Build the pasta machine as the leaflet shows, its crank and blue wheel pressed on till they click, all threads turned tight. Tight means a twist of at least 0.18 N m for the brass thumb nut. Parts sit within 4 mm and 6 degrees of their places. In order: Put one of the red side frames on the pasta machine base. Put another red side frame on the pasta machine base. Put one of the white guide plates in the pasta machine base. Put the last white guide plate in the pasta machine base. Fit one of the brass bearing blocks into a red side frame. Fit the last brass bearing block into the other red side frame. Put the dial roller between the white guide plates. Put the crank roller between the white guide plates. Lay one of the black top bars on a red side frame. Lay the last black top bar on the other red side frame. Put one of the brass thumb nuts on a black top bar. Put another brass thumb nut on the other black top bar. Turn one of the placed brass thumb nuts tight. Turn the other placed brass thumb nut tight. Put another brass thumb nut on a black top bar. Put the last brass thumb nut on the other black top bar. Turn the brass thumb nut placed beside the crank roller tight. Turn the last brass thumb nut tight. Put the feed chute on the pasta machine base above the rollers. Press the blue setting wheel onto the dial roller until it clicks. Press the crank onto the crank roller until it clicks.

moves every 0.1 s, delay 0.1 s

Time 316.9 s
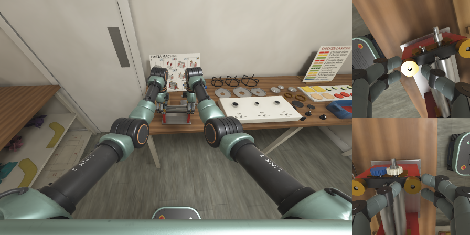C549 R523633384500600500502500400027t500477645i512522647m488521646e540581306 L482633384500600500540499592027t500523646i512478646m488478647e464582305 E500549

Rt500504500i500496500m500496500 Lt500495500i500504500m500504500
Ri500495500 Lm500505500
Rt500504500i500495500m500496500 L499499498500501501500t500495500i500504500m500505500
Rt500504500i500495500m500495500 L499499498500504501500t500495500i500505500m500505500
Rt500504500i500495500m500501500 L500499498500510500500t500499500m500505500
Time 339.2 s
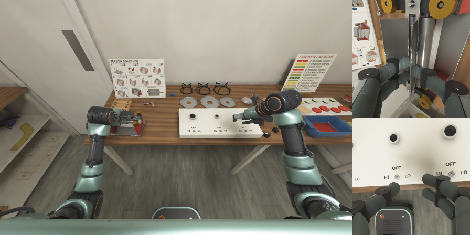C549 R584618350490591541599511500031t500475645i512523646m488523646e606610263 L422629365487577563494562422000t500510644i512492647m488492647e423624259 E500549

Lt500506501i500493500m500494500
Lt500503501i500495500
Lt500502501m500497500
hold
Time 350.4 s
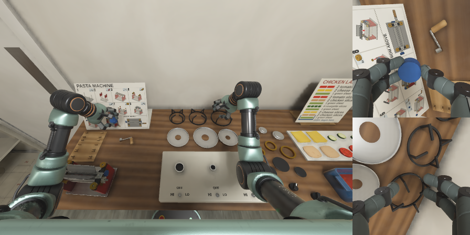C549 R561623370485592537448461576034t500474645i512525646m488525646e570614282 L419618349511591541472542414021t500519644i512482646m488480646e396610262 E500549

R482499506503469489500
R481498505504469489500
R481498504504469489500
R480498504504469489500
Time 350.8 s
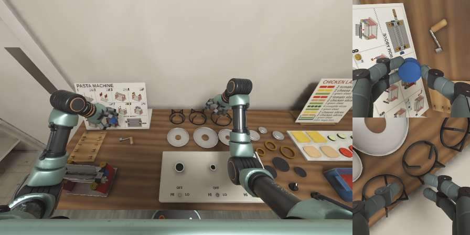C549 R552623373484593534412471538034t500474645i512525646m488525646e562612286 L419618349510591541472542414021t500519644i512482646m488480646e396610262 E500549

R480497504504470490500
R480497503503469490500
R481496502503470490500
R481496502504471491500
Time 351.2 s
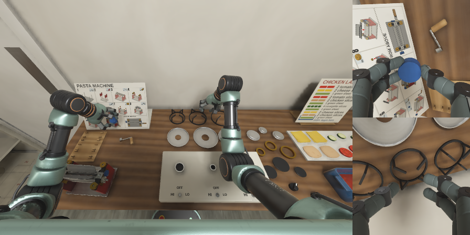C549 R544622374483594531402482500034t500474645i512525646m488525646e554610288 L419618349510591541472542414021t500519644i512482646m488480646e396610262 E500549

R482497501504473492500
R485497501503478493500
R489496500502484495500
R495497499501490497500
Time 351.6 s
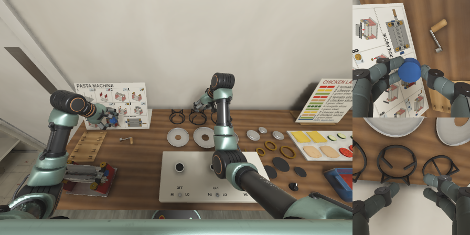C549 R537621375483594530405493468034t500474645i512525646m488525646e549608290 L419618349511591541472542414021t500519644i512482646m488480646e396610262 E500549

R499499499
hold
hold
hold
hold
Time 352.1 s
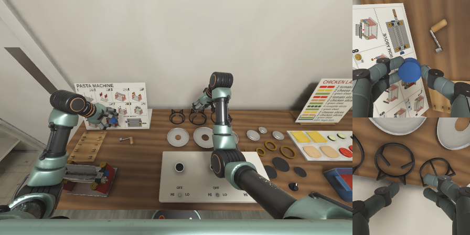C549 R537621375483594529407494465034t500474645i512525646m488525646e549607290 L420618349511591541472542414021t500519644i512482646m488480646e396610262 E500549

L501499498
R502499498 L502499498
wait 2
L501498499
hold
B499501500
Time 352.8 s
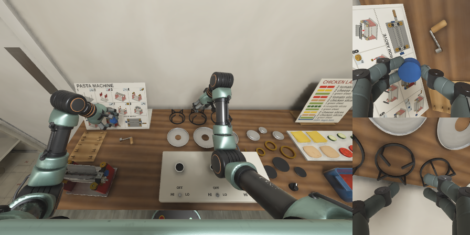C549 R537621375483594529407494465034t500474645i512525646m488525646e549607290 L420618349510591541472542414021t500519644i512482646m488480646e396610262 E500549

B498507500
B495516500
Lm500531484 B493526499
B490534499
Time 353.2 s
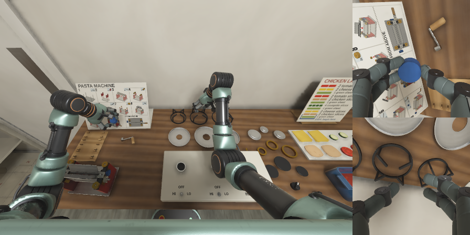C549 R537621375482594529407493465034t500474645i512525646m488525646e547607289 L419617349510591541472542414021t500519644i512482646m488480646e394610261 E500549

B488542500
B486550500
B484557499
B483562499
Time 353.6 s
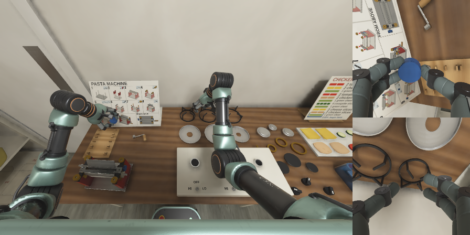C549 R537621375482594529407493465034t500474645i512525646m488525646e548607290 L420618349510591541472542414021t500519644i512482646m488480646e395610262 E500549

B482565499
R500499499 B481569499
B480570499
B481569499
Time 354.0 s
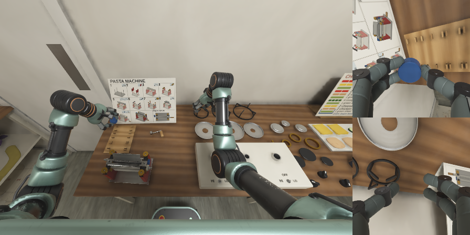C549 R537621375483594529407494465034t500474645i512525646m488525646e549607290 L420618349510591541472542414021t500519644i512482646m488480646e396610262 E500549

B481568499
B482566499
B483561499
B484556499
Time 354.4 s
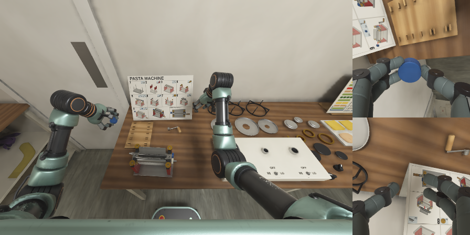C549 R538621375483594529407494465034t500474645i512525646m488525646e550607290 L420618349511591541472542414021t500519644i512482646m488480646e397610262 E500549

B485550499
B488542499
B491534500
B493525500
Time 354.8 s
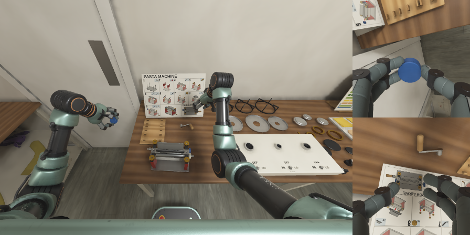C549 R538621375483594529407494465034t500474645i512525646m488525646e550607290 L420618349511591541472542414021t500519644i512482646m488480646e398610263 E500549

B495516500
hold
hold
hold
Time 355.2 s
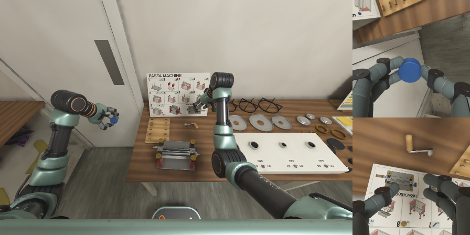C549 R538621375483594529407494465034t500474645i512525646m488525646e550607290 L420618349511591541472542414021t500519644i512482646m488480646e398610263 E500549

hold
hold
hold
hold
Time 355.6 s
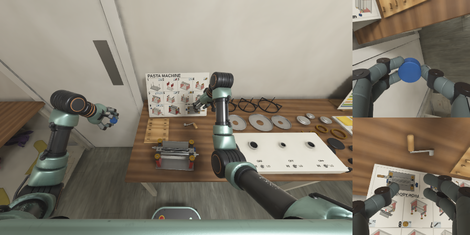C549 R537621375483594529407494465034t500474645i512525646m488525646e549607290 L420618349511591541472542414021t500519644i512482646m488480646e396610262 E500549

hold
hold
R500511501496500498500
R498523503492500496500 Lt500466482m500532483
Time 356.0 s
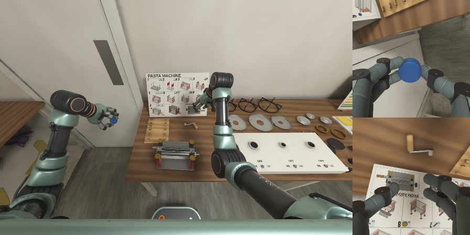C549 R537624375484595525406494465034t500474645i512525646m488525646e548607290 L420618349510591541472542414021t500519644i512482646m488480646e396610262 E500549

R496536503488500493500
R495543502486500492500
R496544498486499492500
R497539495489499492500
